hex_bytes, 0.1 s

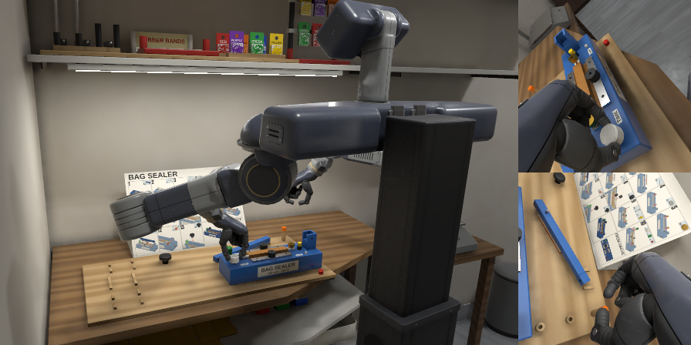R 145 477 1418, 0 100 0, -97 0 25, 6, tips 17 32 107, 18 61 108, 7 43 74, -10 40 66, -21 39 59. L -56 558 1177, 0 100 -1, -91 0 -41, 12, tips 16 -27 124, 16 -64 125, 7 -45 63, -10 -42 56, -22 -42 51. Base. Camera 657, 1 25 97, 100 -3 0

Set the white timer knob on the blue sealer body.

800800800800800800F148008008008008008008008008008008008008008008008027FB81A800800800FFF800800800800800800800800800800800800800800800800800800
